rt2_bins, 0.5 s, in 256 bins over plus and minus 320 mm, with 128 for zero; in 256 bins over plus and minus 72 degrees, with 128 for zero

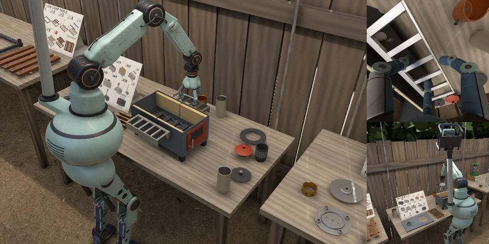R 507 -169 827, -1 0 -100, 44 -90 -1, 62, tips 0 -41 146, 31 17 146, -35 19 146. Base. Camera -877 -1168 1902, 65 49 -58, 61 -80 0

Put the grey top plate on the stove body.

0 128 128 135 128 128 128 126 128 128 128 129 129 128 128 128 128 128 128 128
